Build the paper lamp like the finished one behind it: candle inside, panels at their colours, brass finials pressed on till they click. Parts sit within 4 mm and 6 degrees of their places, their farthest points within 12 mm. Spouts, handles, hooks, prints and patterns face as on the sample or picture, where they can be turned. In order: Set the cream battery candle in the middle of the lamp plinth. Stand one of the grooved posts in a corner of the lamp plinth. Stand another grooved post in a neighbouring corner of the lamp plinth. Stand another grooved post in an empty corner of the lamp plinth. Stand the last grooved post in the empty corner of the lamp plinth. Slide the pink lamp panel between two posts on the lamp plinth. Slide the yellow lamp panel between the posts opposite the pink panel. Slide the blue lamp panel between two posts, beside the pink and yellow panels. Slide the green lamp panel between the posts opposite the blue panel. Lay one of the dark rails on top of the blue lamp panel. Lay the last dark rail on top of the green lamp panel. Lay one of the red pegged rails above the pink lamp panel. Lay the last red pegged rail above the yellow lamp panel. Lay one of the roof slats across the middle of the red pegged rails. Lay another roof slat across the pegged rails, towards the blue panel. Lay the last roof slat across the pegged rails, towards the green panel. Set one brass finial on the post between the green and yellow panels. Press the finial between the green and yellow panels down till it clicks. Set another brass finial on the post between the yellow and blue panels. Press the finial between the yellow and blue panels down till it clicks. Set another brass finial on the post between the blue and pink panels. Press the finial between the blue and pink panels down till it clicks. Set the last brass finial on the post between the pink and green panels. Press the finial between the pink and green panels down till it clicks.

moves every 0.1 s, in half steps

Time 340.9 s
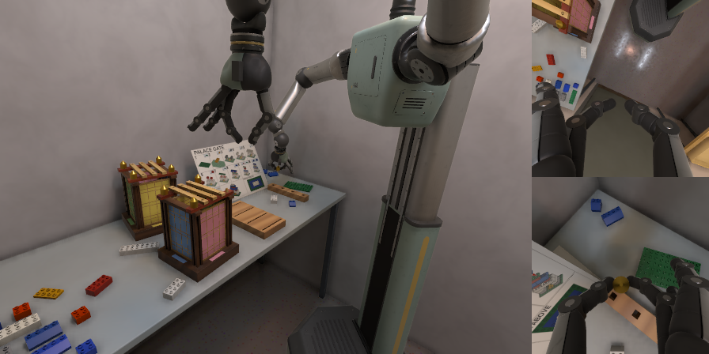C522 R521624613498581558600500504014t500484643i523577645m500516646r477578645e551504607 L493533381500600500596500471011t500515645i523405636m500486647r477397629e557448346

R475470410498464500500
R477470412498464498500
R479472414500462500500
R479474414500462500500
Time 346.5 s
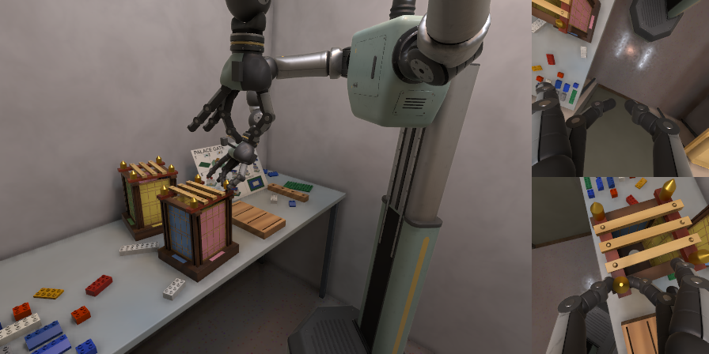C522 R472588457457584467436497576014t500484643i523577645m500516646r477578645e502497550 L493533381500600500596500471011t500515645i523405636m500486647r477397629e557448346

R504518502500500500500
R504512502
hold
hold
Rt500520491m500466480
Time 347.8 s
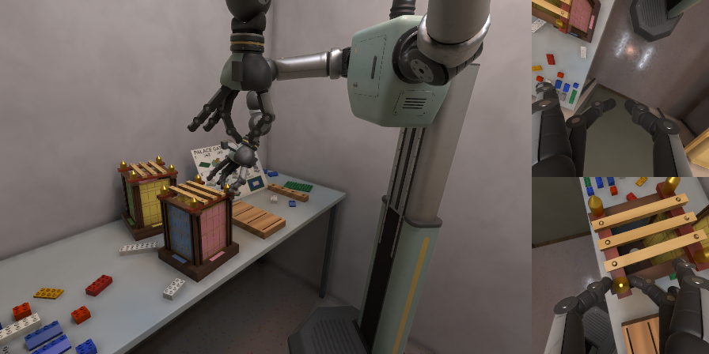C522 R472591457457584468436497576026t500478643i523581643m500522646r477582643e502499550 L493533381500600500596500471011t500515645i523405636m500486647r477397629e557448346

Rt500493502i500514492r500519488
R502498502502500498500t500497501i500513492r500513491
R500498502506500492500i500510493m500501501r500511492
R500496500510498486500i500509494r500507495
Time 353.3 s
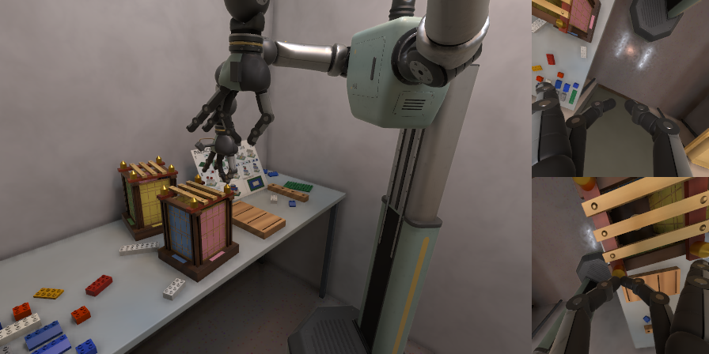C522 R471582457501600500434501575000t500490644i523599632m500508646r477600631e500483520 L493533381500600500596500471011t500515645i523405636m500486647r477397629e557448346

R506454506t500494501i500504496m500506501e504458496
R504448510t500498500i500502498m500502500e504458504
R506452522t500496500m500504500e504464518
R508456534t500493500m500507500e502474532
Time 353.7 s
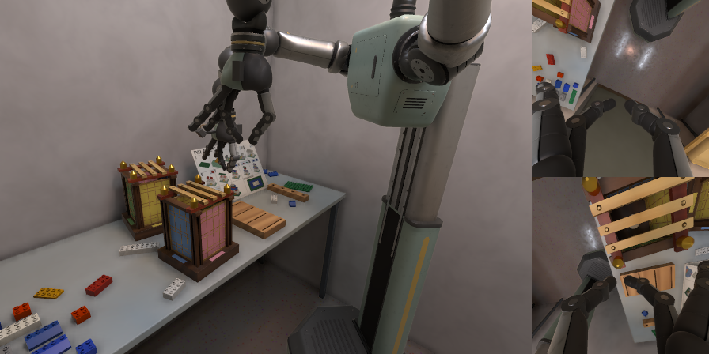C522 R472572459500600500434500575011t500485645i523603629m500514646r477602629e500474523 L493533380500600500596500471011t500515645i523405636m500486647r477397629e557448346

R514460554t500490500m500510500e504468550
R519464572t500489500m500511500e510454564
R525470590500498500500t500488500m500511500e515458578
R529474596t500488500m500512500
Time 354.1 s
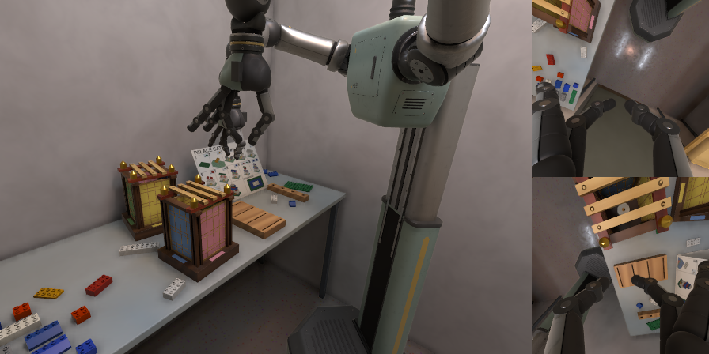C522 R475564473500600500434500575034t500474645i523603629m500526647r477602629e503465537 L493533381500600500596500471011t500515645i523405636m500486647r477397629e557448346

R527480588500500500500t500487500m500512500
R521490572t500490500m500509500
R514500552
R510506532
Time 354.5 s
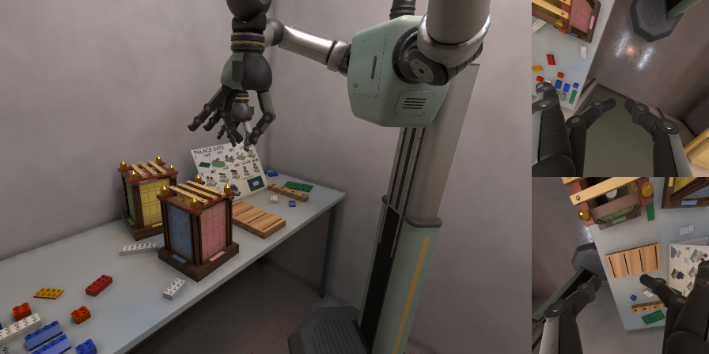C522 R480562489500600499434501575057t500462645i523603629m500537647r477602629e506463553 L493533381500600500596500471011t500515645i523405636m500486647r477397629e557448346

R506506516
hold
hold
R502498500
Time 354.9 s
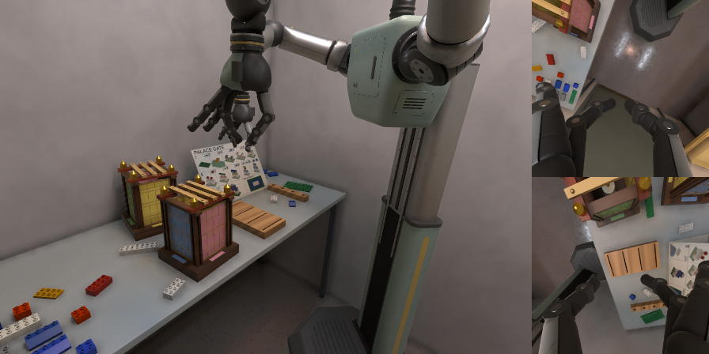C522 R480563491500600499434501575059t500461645i523603629m500538647r477602629e507463554 L493533381500600500596500471011t500515645i523405636m500486647r477397629e557448346

hold
hold
hold
hold
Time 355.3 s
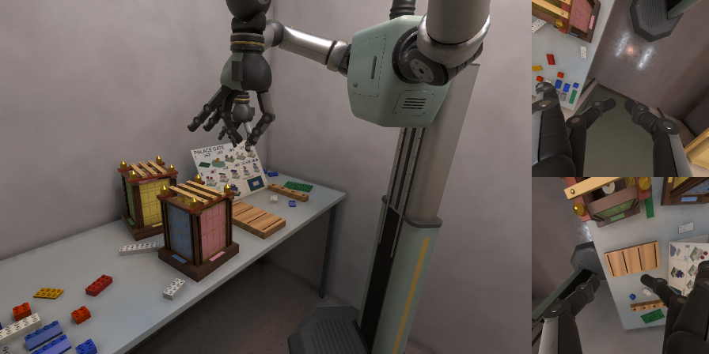C522 R480563491500600500434501575059t500461645i523603629m500538647r477602629e507463554 L493533381500600500596500471011t500515645i523405636m500486647r477397629e557448346

hold
hold
hold
hold
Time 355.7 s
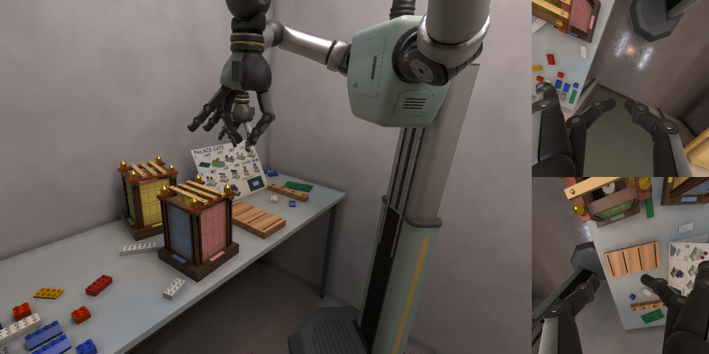C522 R480563491500600500434501575059t500461645i523603629m500538647r477602629e507463554 L493533381500600500596500471011t500515645i523405636m500486647r477397629e557448346

done
